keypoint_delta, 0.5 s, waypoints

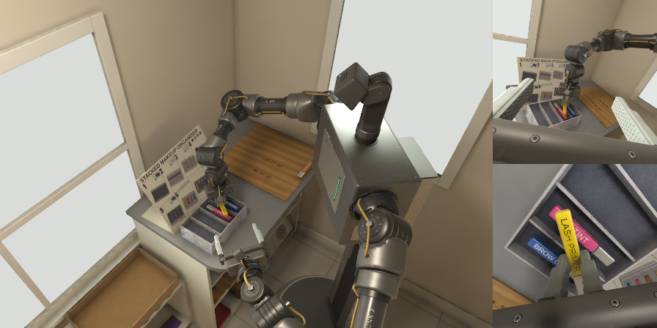R -107 1269 1045, 4 100 5, -93 5 -37, 17. L -28 956 664, -29 7 95, 95 -8 30, 110. Base. Camera 1381, 0 70 71, 100 0 0

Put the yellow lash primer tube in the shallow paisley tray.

R435502403473502499507499484 L500500500 B500500500
